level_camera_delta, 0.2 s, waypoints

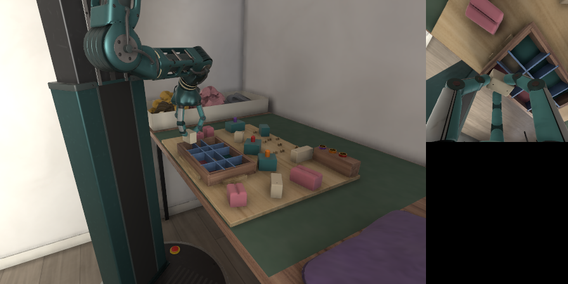R -93 273 788, -1 100 1, 66 1 -75, 29, tips 0 -23 151, 20 12 152, -20 11 151. Base. Camera 374, -1 37 93, 100 2 0

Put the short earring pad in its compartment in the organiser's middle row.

R534502456496508500485t500509496i486493494m513493494 B500500500
